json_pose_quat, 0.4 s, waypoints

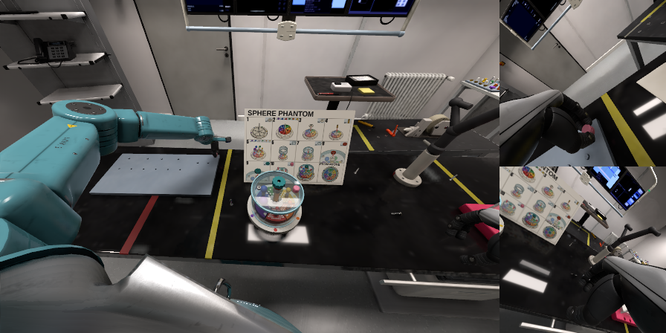R 394 -325 201, 0 1 -100, 100 0 0, 40, tips 15 19 125, 21 74 125, 4 75 125. L 584 409 58, 0 0 -100, -86 -52 0, 12, tips 15 -32 124, 24 -58 126, 6 -60 125. Base. Head 23 45. Camera 104 32 562, 65 27 -71, 39 -92 0
{"right": {"position": [0.394, -0.325, 0.201], "rotation": [0.002, -0.708, -0.706, -0.002], "gripper": 0.040, "thumb": [0.015, 0.019, 0.125], "index": [0.021, 0.074, 0.125], "middle": [0.004, 0.075, 0.125]}, "left": {"position": [0.584, 0.409, 0.058], "rotation": [0.002, -0.871, 0.492, -0.001], "gripper": 0.012, "thumb": [0.015, -0.032, 0.124], "index": [0.024, -0.058, 0.126], "middle": [0.006, -0.060, 0.125]}, "base": [0.000, 0.000, 0.000], "head": [0.400, 0.788]}

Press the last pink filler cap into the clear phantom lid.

{"right": {"position": [0.393, -0.326, 0.201]}, "left": {"position": [0.537, 0.327, 0.095], "rotation": [0.001, -0.861, 0.509, 0.000], "gripper": 0.000, "thumb": [0.017, -0.053, 0.117], "index": [0.022, -0.048, 0.122], "middle": [0.005, -0.050, 0.121]}, "head": [0.402, 0.788]}
